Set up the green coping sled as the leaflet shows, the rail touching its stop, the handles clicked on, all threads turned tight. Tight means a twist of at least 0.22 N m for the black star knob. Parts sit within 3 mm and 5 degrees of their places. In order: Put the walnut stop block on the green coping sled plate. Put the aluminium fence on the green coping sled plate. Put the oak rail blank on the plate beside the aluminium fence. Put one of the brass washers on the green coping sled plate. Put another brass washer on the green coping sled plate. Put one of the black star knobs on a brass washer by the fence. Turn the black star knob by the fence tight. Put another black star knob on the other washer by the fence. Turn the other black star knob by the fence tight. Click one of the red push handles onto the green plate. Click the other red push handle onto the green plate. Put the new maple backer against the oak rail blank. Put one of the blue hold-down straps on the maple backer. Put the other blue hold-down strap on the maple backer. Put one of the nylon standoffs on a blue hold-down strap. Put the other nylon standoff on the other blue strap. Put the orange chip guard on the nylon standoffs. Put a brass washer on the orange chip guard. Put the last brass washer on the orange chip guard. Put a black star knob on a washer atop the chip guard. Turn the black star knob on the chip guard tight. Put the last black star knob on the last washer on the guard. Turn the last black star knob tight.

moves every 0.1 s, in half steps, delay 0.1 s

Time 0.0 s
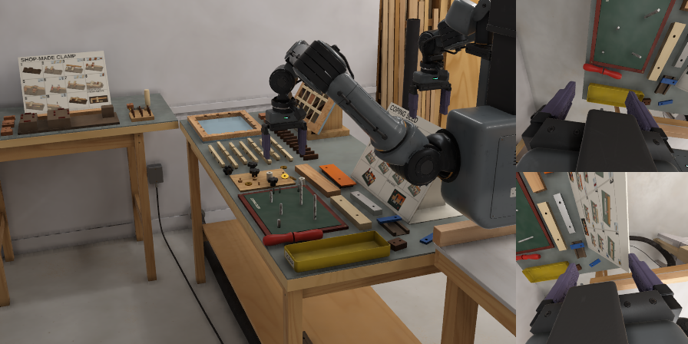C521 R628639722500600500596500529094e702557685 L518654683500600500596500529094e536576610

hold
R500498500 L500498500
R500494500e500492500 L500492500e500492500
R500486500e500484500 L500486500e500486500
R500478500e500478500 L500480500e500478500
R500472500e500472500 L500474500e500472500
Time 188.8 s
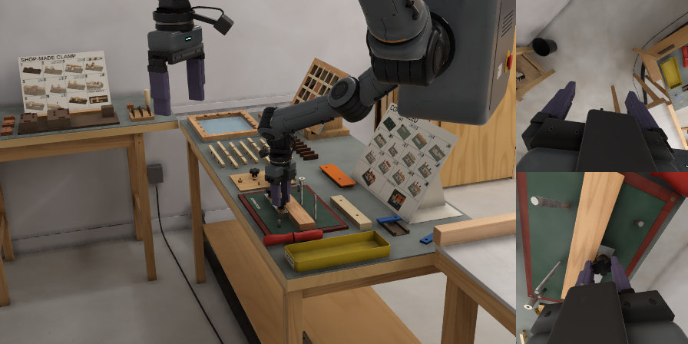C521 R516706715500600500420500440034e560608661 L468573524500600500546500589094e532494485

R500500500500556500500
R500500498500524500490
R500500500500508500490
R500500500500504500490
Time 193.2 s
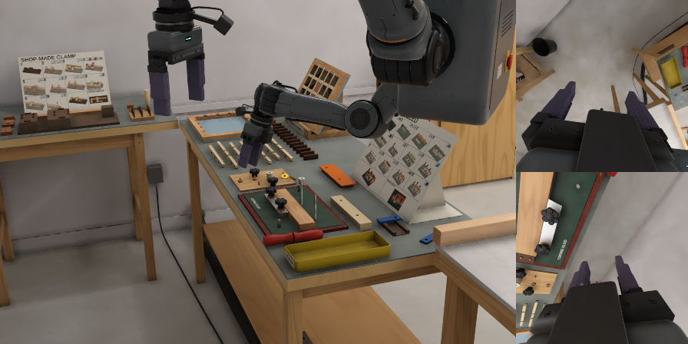C521 R491672705472596494457482411048e576624654 L468573524500600500546500589094e532494485

R526522414514450484500e556536492
R532528408512450482500e552532492
R538530412510454482500e548526494
R540530418506460482500e544522492
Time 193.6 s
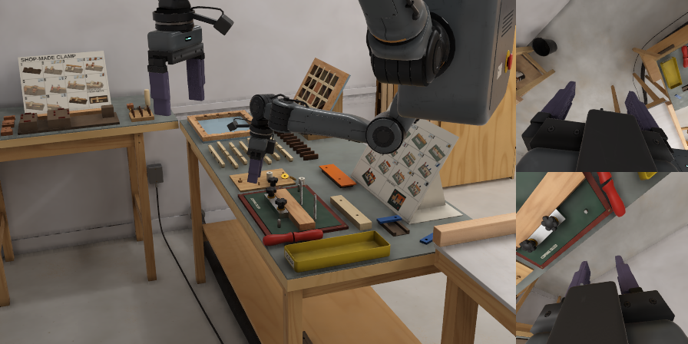C521 R498677686487599497493496400048e588631652 L468573524500600500546500589094e532494485

R538526428504468484500
R534520444504474488500
R524514460502480492500
R516510478500490494500
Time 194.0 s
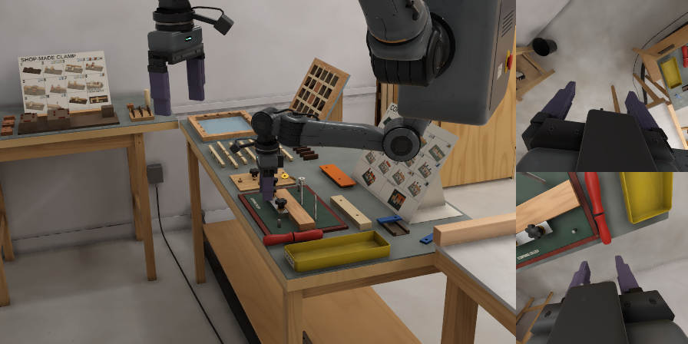C521 R506682671498600500517500401048e595634651 L468573524500600500546500589094e532494485

R506504492
R500500498500500500500
hold
hold
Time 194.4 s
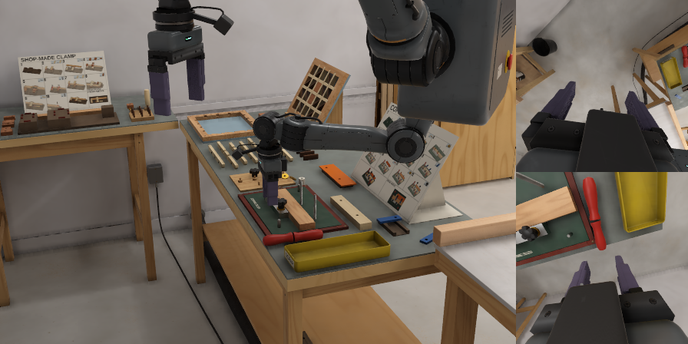C521 R507683669500600500520500402048e595634651 L468573524500600500546500589094e532495485

R500518502504500496496
R498542500508500492500
R498568496514500486500
R498584496518498484500
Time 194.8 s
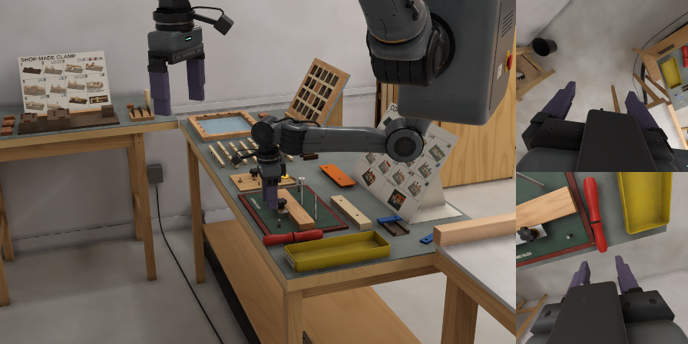C521 R507689669505600505520504402045e592633653 L468573524500600500546500589094e532495485

R498572500516498486500
R500546500510498492500
R498522500504500496500
R500510498502500498500
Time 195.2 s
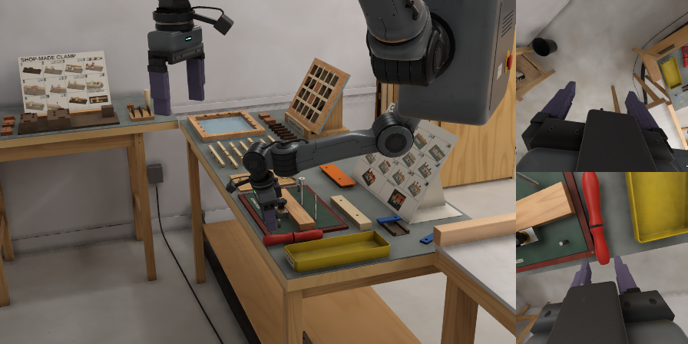C521 R507703669514598515522512403044e586630653 L468573524500600500546500589094e532494485

hold
hold
hold
hold
